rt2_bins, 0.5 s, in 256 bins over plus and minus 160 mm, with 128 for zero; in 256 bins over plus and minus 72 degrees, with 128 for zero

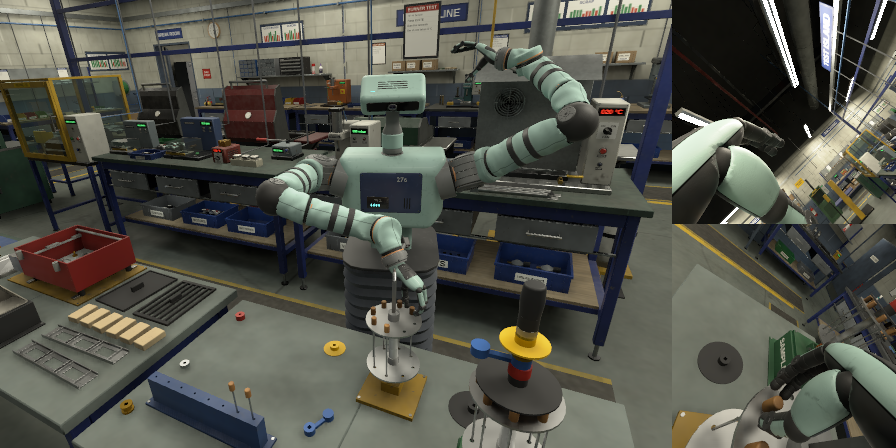R 410 76 250, 1 0 -100, 71 70 1, 23, tips 12 22 105, 20 57 106, 6 57 105. L -152 209 791, -39 -78 -50, 25 43 -87, 81, tips 13 10 103, 18 -89 104, 3 -90 105. Base. Camera 1212 62 812, -90 -19 -39, -19 98 -4

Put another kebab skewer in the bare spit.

0 120 142 186 128 128 128 181 128 128 128 128 128 128 128 128 128 128 128 128 128 128 128 0 128 128 128 128 128 128 128 128 128 128 128 128
